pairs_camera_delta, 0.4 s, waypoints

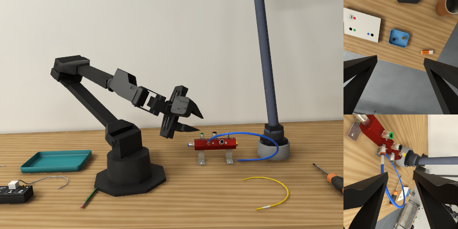R 79 25 982, 81 36 47, 30 -93 20, 36. L 816 -144 780, 1 97 23, 99 -4 14, 66. Camera 437, -6 -96 -26

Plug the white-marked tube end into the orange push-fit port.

R: position x=-3 y=-9 z=-4 rotation rx=-0.3 ry=-0.3 rz=+0.0 | L: position x=+0 y=+0 z=+0 rotation rx=+0.0 ry=-0.1 rz=+0.0
